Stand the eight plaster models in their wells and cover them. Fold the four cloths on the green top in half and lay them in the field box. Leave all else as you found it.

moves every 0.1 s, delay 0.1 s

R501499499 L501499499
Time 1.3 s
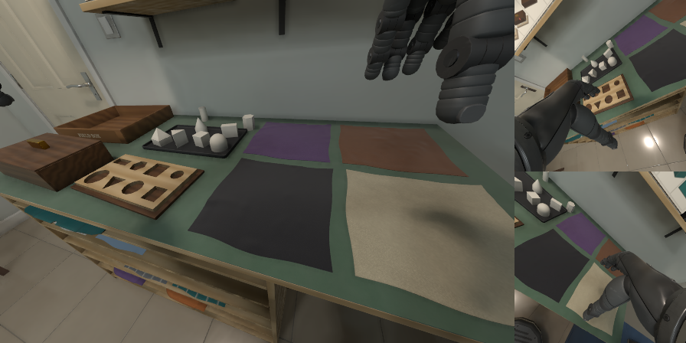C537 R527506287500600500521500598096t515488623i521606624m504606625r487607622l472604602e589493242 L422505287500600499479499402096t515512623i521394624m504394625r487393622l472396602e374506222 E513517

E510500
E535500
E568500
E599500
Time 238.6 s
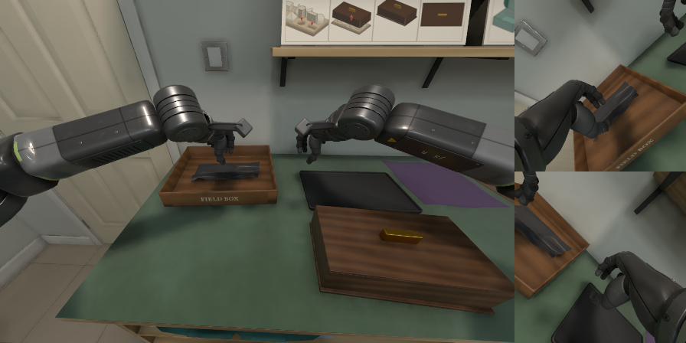C536 R535563361499597525476476594033t515523624i524571625m506571625r490540566l479539559e611537283 L475563359500597525483524404032t515477624i524430625m506430625r490460566l479461560e405537289 E500526

B497437497
B497434497
B497432498
B497431498
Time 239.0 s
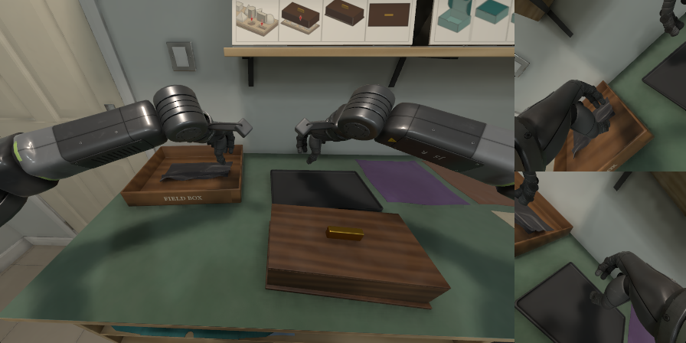C536 R535563361499597525476476594033t515523624i524571625m506571625r490540566l479539559e611537282 L475563359500597525483524404032t515477624i524430625m506430625r490460566l479461560e405537289 E500526

B497429497
B497429497
B497429497
B497429497
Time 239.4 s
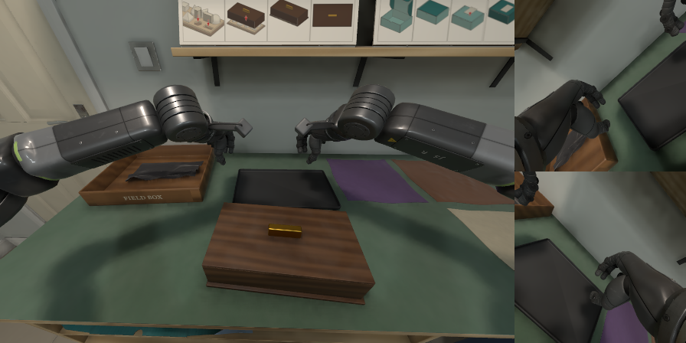C536 R535563361498597525476476594033t515523624i524571625m506571625r490540566l479539559e611537282 L475563359500597525483524404032t515477624i524430625m506430625r490460566l479461560e405537289 E500526

B497431497
B497433497
B497434497
B497437498
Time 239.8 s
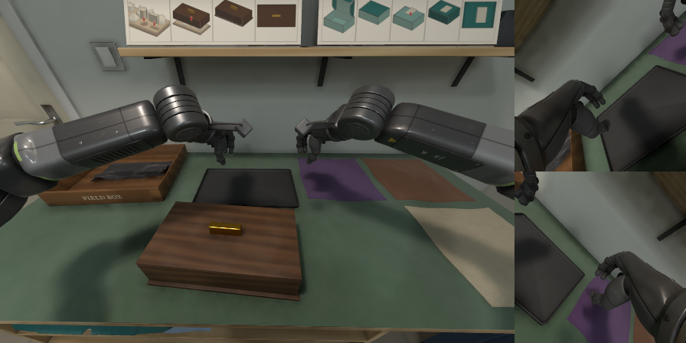C536 R535563361498597525476476594033t515523624i524571625m506571625r490540566l479539559e610537282 L475563359500597525483524404032t515477624i524430625m506430625r490460566l479461560e404537289 E500526

B497439498
B498443498
B498446498
R499499499 B498451498
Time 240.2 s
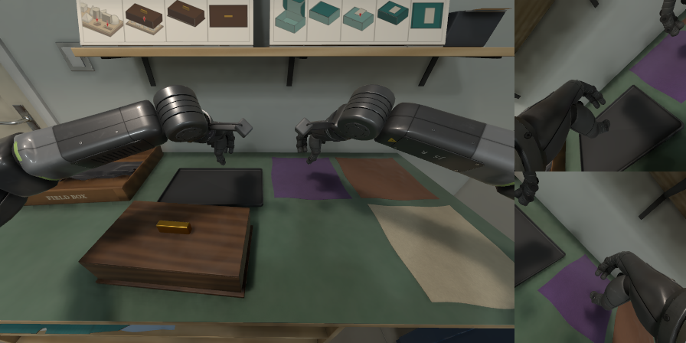C536 R535563362498597525476476594033t515523624i524571625m506571625r490540566l479539559e609537283 L475563359500597525483524404032t515477624i524430625m506430625r490460566l479461560e403537289 E500526

B498456498
B498460498
B498466499
B499471499
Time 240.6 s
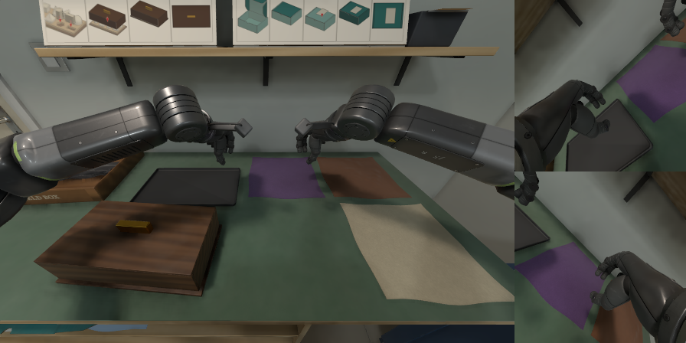C536 R535563361498597525476476594033t515523624i524571625m506571625r490540566l479539559e608537283 L475563359500597525483524404032t515477624i524430625m506430625r490460566l479461560e402537289 E500526

B499476499
B499481499
B500487500
B500493500
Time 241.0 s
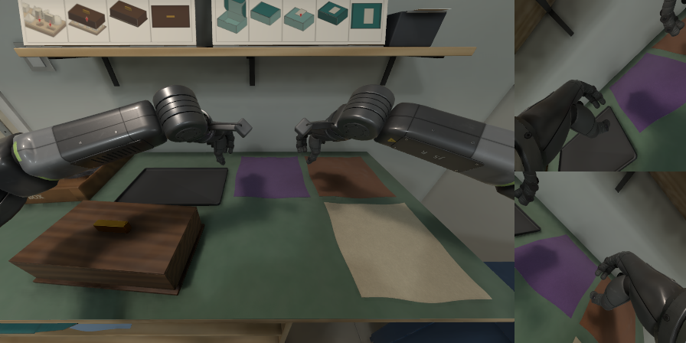C536 R535563361498597525476476594033t515523624i524571625m506571625r490540566l479539559e606537283 L474563359500597524483524404032t515477624i524430625m506430625r490460566l479461560e401537289 E500526

hold
hold
hold
hold
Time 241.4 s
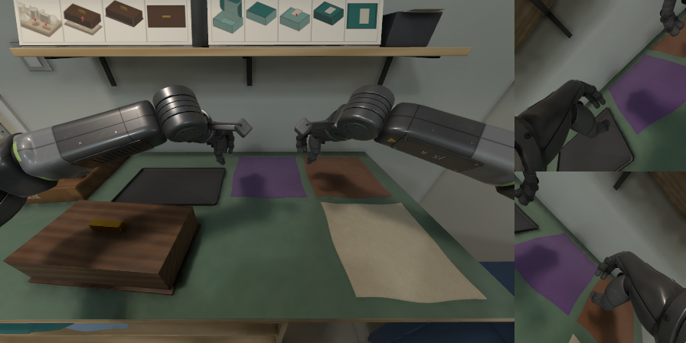C536 R535563361499597525476476594033t515523624i524571625m506571625r490540566l479539559e607537283 L475563359500597525483524404032t515477624i524430625m506430625r490460566l479461560e401537289 E500526

hold
R500502505499500500500t500494500i500506500m500506500 L502501505499500500500t500506501i500493501m500493500
R498504511497501500500 L504504512497501500500
R497508516496501500500 L506508518496501500500
